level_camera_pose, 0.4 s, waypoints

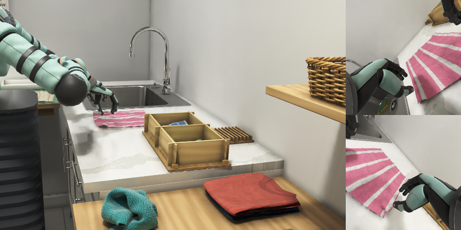R -238 379 1376, 11 99 5, 94 -12 33, 27, tips 12 20 105, 18 59 106, 3 58 105. L -304 381 1558, 26 96 9, -91 27 -32, 26, tips 13 -20 104, 18 -59 105, 3 -59 105. Base. Camera 443, 1 27 96, 100 -3 0
R441595594511599505594488533027t500500500i500500500m500500500 L424595639526596509409527468026t500500500i500500500m500500500 B500500500

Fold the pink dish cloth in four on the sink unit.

R452591599505600502595495532026 L436591643508600502405508468026
